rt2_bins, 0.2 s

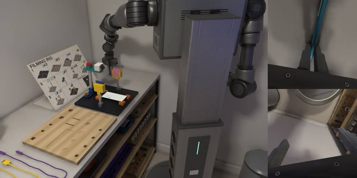R 260 -120 44, 4 0 -100, 0 100 0, 110. L 619 411 20, 1 0 -100, -47 -88 0, 9. Base. Camera -922 373 703, 87 -8 -48, -10 -99 -2

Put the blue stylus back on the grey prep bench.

0 128 128 128 128 128 128 0 128 128 125 128 128 128 255 128 128 128
